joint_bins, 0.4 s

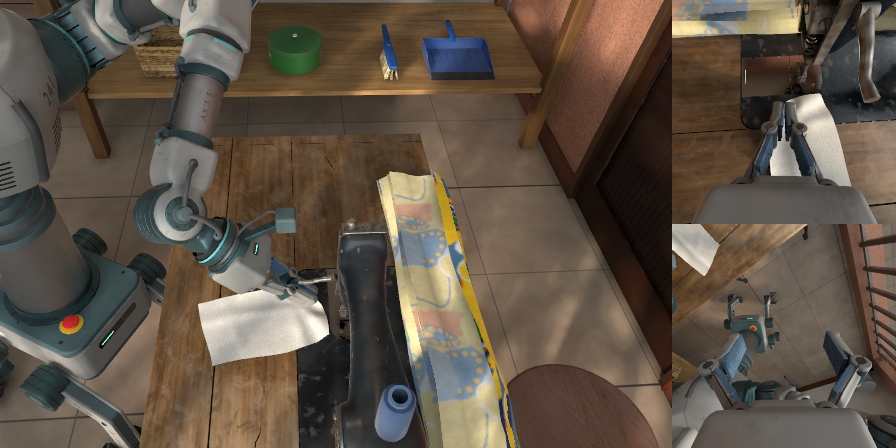R joints 164 55 -101 99 -55 115 -130, 446 -302 1017, 0 0 -100, 0 -100 0, 96. L joints 145 0 -122 97 78 -76 120, 627 -7 783, 65 27 -71, 39 -92 1, 1. Torso joints 96. Camera 813 -374 1401, -24 61 -75, 91 41 4

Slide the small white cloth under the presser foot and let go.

128 128 128 128 128 128 128 255 126 140 123 124 119 140 111 0 128
